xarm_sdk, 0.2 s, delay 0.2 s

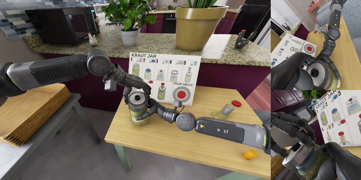R 535 60 103, -18 95 -25, 98 20 3, 88, tips 13 -6 123, 19 99 126, 3 95 125, -13 96 122, -28 95 107. L 526 59 182, 1 -5 -100, -42 91 -5, 84, tips 14 -2 125, 22 -100 126, 4 -100 125, -12 -96 122, -27 -96 107. Base. Camera 211 13 511, 75 12 -65, 13 -99 -3
right.set_servo_cartesian([535.4, 60.1, 103.2, 173.1, -75.2, 107.9])
right.set_gripper_position(783)
right.move_thumb(13.0, -6.3, 123.3)
right.move_index(18.8, 99.4, 125.6)
right.move_middle(2.7, 94.9, 125.3)
right.move_ring(-13.5, 96.4, 121.7)
right.move_little(-27.6, 94.8, 107.1)
left.set_servo_cartesian([525.6, 58.8, 181.8, -176.9, -0.6, -155.5])
left.set_gripper_position(739)
left.move_thumb(13.6, -1.7, 124.7)
left.move_index(21.7, -100.2, 125.9)
left.move_middle(4.2, -100.1, 125.1)
left.move_ring(-12.0, -96.4, 121.9)
left.move_little(-27.4, -95.7, 106.7)
base.move(0.0, 0.0, 0.0)

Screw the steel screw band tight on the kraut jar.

right.set_servo_cartesian([529.4, 64.3, 108.5, 180.4, -79.1, 102.4])
right.set_gripper_position(651)
right.move_thumb(12.3, 30.6, 123.4)
right.move_index(19.3, 79.0, 128.5)
right.move_middle(5.3, 77.8, 123.3)
right.move_ring(-12.4, 90.0, 122.1)
right.move_little(-27.1, 92.3, 107.8)
left.set_servo_cartesian([526.7, 58.4, 184.1, -181.3, -1.4, -155.3])
left.set_gripper_position(605)
left.move_thumb(5.8, -43.7, 118.6)
left.move_index(21.1, -77.1, 129.0)
left.move_middle(7.4, -80.6, 124.3)
left.move_ring(-11.7, -89.1, 122.5)
left.move_little(-27.3, -95.8, 106.8)
